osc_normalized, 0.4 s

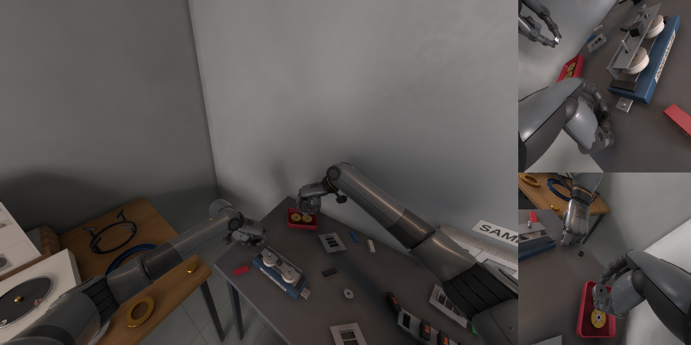R 662 -81 125, 1 0 -100, 28 96 0, 11, tips 17 27 123, 25 64 125, 6 45 64, -14 43 56. L 558 110 1, 0 0 -100, -42 91 0, 6, tips 17 -29 107, 25 -61 109, 6 -44 67, -13 -41 60. Base. Camera 138 16 620, 83 15 -54, 18 -98 0

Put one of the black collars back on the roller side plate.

[0.000, 0.000, 0.000, 0.000, 0.000, 0.000, 1.00, 0.000, 0.000, 0.000, 0.000, 0.000, 0.000, 0.000, 0.000, 0.000, 0.000, 0.000, 0.000, -0.021, -0.017, 0.356, 0.000, 0.000, 0.000, 1.00, 0.000, 0.000, 0.000, 0.000, 0.000, 0.000, 0.000, -0.007, -0.006, 0.000, -0.006, -0.004, 0.000, 0.000, 0.000]
